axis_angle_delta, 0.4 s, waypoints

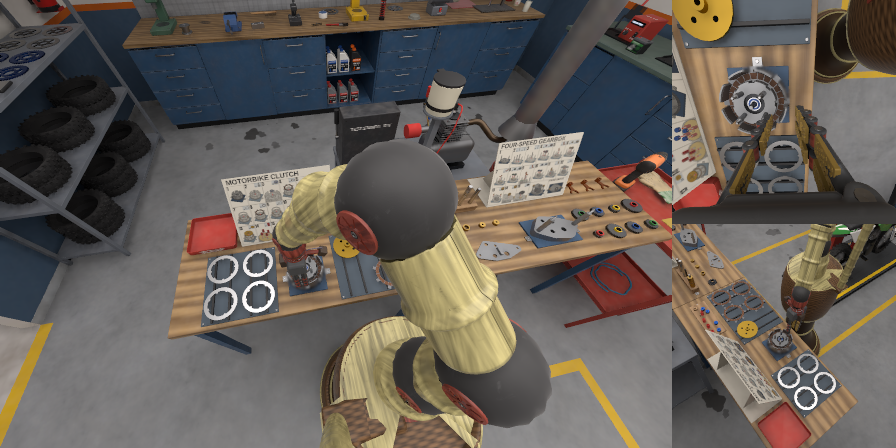R 380 231 132, 1 1 -100, -100 0 -1, 37. Base. Camera 45 179 926, 55 -11 -83, -20 -98 0

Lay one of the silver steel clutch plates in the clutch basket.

position: 0.2 9.9 1.0; rotation: -0.46 0.89 -0.03 0.5; gripper: 9.2
base: 0.0 0.0 0.0
